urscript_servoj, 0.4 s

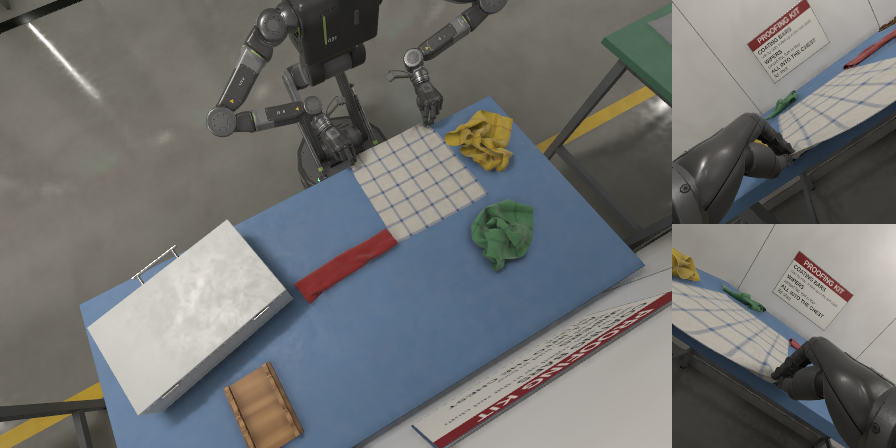R joints 48 59 -91 136 -26 -70 96, 405 -155 869, 53 12 -84, 83 9 54, 0, tips 15 45 124, 26 47 125, 6 49 126, -10 43 56, -22 42 51. L joints 77 54 -124 136 -25 -78 113, 403 158 869, 53 -12 -84, -84 8 -54, 0, tips 15 -43 124, 24 -47 125, 6 -47 125, -10 -43 56, -22 -42 51. Torso joints 288. Base. Camera 1040 -474 2019, -36 13 -92, 47 88 -6
servoj([0.8461, 1.0277, -1.5855, 2.3758, -0.4529, -1.2196, 1.6767]) # right
rq_move(255) # right
set_thumb([0.015, 0.045, 0.124]) # right
set_index([0.026, 0.047, 0.125]) # right
set_middle([0.006, 0.049, 0.126]) # right
set_ring([-0.010, 0.043, 0.056]) # right
set_little([-0.022, 0.042, 0.051]) # right
servoj([1.3525, 0.9485, -2.1631, 2.3819, -0.4424, -1.3585, 1.9768]) # left
rq_move(255) # left
set_thumb([0.015, -0.043, 0.124]) # left
set_index([0.024, -0.047, 0.125]) # left
set_middle([0.006, -0.047, 0.125]) # left
set_ring([-0.010, -0.043, 0.056]) # left
set_little([-0.022, -0.042, 0.051]) # left
set_torso([0.288])
set_base([0.000, 0.000, 0.0000])

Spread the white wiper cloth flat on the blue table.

servoj([0.8330, 1.0325, -1.5895, 2.3701, -0.4720, -1.2135, 1.6862]) # right
set_thumb([0.015, 0.041, 0.124]) # right
set_index([0.025, 0.053, 0.126]) # right
set_middle([0.006, 0.052, 0.126]) # right
set_ring([-0.010, 0.039, 0.064]) # right
set_little([-0.022, 0.039, 0.057]) # right
servoj([1.3397, 0.9554, -2.1693, 2.3761, -0.4624, -1.3525, 1.9836]) # left
set_thumb([0.015, -0.040, 0.124]) # left
set_index([0.024, -0.054, 0.126]) # left
set_middle([0.006, -0.053, 0.126]) # left
set_ring([-0.010, -0.041, 0.062]) # left
set_little([-0.021, -0.040, 0.059]) # left
